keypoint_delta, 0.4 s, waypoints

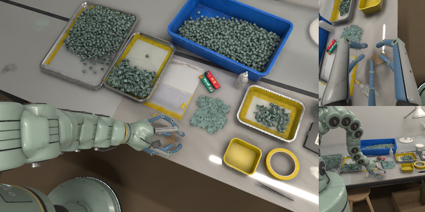R -10 779 198, 67 73 11, -72 68 -12, 50, tips 0 -31 191, 30 -10 191, 18 25 192, -18 25 191, -29 -10 192. Camera 808, -8 92 38, 100 8 0

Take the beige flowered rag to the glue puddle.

R507501505503497500496503499i500500500m501502501r498503501l500500500
